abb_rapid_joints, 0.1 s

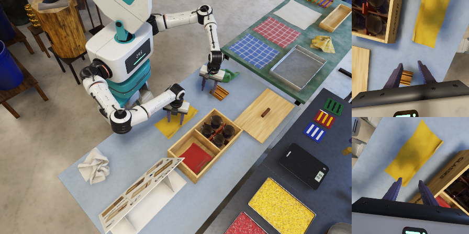R joints 97 27 -100 104 -86 82 -33, 427 -83 104, 1 0 -100, 95 33 1, 58. L joints 105 39 -107 96 101 -81 -26, 488 191 137, 0 -1 -100, -99 -17 0, 52. Torso joints 369. Base. Camera 758 -686 1211, -26 48 -84, 85 53 4
T_ROB_R: MoveAbsJ [96.6,27.3,-99.9,103.9,-86.4,82.0,-33.1], vmax, fine, tool0;
T_ROB_R: g_MoveTo 58.2;
T_ROB_L: MoveAbsJ [105.4,39.1,-107.2,95.6,101.3,-81.2,-26.4], vmax, fine, tool0;
T_ROB_L: g_MoveTo 52.0;
Set_torso [369.1];
Set_base [0.0,0.0,0.0];

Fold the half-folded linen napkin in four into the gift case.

T_ROB_R: MoveAbsJ [96.0,25.6,-99.8,103.8,-86.9,81.8,-39.9], vmax, fine, tool0;
T_ROB_L: MoveAbsJ [107.1,42.9,-108.7,96.1,101.6,-81.9,-23.9], vmax, fine, tool0;
Set_torso [371.3];
Set_base [0.0,0.1,0.0];
